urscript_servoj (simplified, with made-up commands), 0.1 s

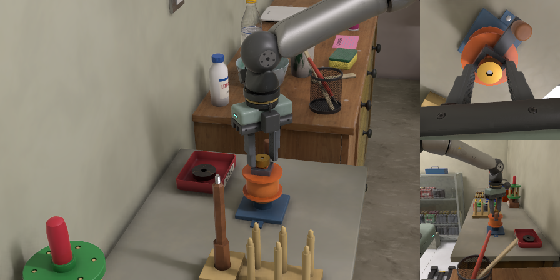R joints 44 34 67 99 -33 70 -98, 535 34 887, 1 0 -100, -77 -64 0, 40. Torso joints 344. Camera 293 1104 1518, 27 -84 -47, -96 -28 -5
servoj([0.7662, 0.5875, 1.1685, 1.7222, -0.5790, 1.2207, -1.7126])
rq_move(163)
set_torso([0.344])

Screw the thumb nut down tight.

servoj([0.8130, 0.6626, 1.2767, 1.7246, -0.6686, 1.2649, -2.1179])
rq_move(162)
